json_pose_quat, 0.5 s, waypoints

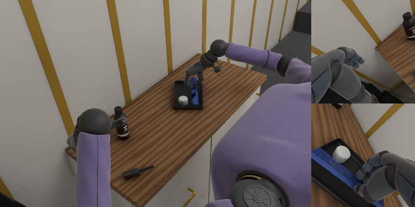R 604 -271 52, 4 -2 -100, 80 60 2, 10, tips 17 27 105, 26 53 106, 7 53 106. L 503 360 225, 0 0 -100, -100 0 0, 83, tips 17 11 104, 26 -92 107, 7 -92 107. Camera -34 627 822, 55 -56 -62, -75 -65 -8
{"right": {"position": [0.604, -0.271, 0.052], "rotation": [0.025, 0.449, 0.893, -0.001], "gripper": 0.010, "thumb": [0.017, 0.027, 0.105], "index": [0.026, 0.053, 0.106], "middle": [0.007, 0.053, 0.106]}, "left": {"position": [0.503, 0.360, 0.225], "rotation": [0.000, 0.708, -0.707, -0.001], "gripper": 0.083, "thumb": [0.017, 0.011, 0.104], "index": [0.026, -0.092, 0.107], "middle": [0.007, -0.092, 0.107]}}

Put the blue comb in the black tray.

{"right": {"position": [0.605, -0.273, 0.043], "rotation": [0.030, 0.467, 0.884, 0.000], "gripper": 0.000, "thumb": [0.020, 0.054, 0.092], "index": [0.026, 0.036, 0.096], "middle": [0.007, 0.045, 0.102]}}
